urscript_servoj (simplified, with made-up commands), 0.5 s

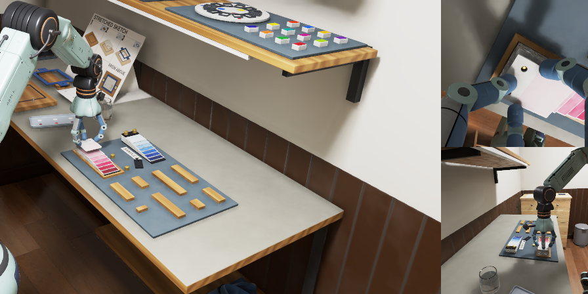R joints -42 32 90 -4 52 127, 391 374 62, -2 4 -100, 11 -99 -4, 35, tips 0 -6 146, 31 17 147, -30 19 148. Torso joints 274. Base. Camera -144 -1111 833, 53 72 -44, 83 -54 10
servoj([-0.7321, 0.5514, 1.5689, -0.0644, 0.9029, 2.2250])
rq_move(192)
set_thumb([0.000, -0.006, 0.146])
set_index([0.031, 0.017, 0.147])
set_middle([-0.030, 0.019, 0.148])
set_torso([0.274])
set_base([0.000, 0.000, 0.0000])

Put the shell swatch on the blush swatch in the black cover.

servoj([-0.7312, 0.5618, 1.5684, -0.0648, 0.8931, 2.2247])
rq_move(219)
set_index([0.015, 0.015, 0.143])
set_middle([-0.016, 0.017, 0.144])
